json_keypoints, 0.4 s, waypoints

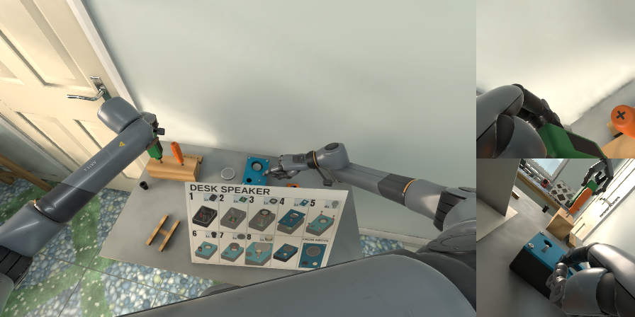R 493 -255 39, 11 27 -96, 35 89 30, 0, tips 35 78 94, 30 110 120, 6 40 64, -13 37 60. L 634 188 207, 2 19 -98, -98 19 1, 35, tips 18 -18 124, 26 -70 125, 6 -69 124, -14 -43 57. Base. Head -11 54. Camera 120 -13 734, 57 -12 -81, -20 -98 0
{"right": {"points": [479.6, -287.6, 153.5, 489.2, -263.6, 35.9, 496.1, -245.7, 41.8], "thumb": [35.5, 77.6, 94.2], "index": [29.5, 109.8, 120.4], "middle": [5.6, 40.5, 64.4], "ring": [-13.0, 37.3, 59.7]}, "left": {"points": [631.4, 165.4, 324.7, 607.2, 193.6, 207.3, 661.5, 183.2, 206.6], "thumb": [17.6, -18.1, 123.6], "index": [25.7, -70.5, 124.6], "middle": [5.6, -69.5, 124.2], "ring": [-13.6, -42.9, 56.6]}, "base": [0.0, 0.0, 0.000], "head": [-0.200, 0.948]}

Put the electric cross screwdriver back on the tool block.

{"right": {"points": [478.6, -286.2, 144.3, 486.6, -267.0, 25.7, 493.6, -249.0, 30.8], "thumb": [35.8, 77.9, 95.3], "index": [28.5, 95.8, 125.4], "middle": [5.6, 40.5, 64.3], "ring": [-12.8, 37.3, 59.6]}, "left": {"points": [633.5, 163.8, 320.5, 615.4, 191.0, 203.3, 655.1, 183.4, 202.3], "thumb": [20.6, -59.1, 109.6], "index": [24.6, -50.2, 118.0], "middle": [5.6, -51.0, 116.4], "ring": [-13.5, -43.0, 56.6]}, "head": [-0.185, 0.933]}
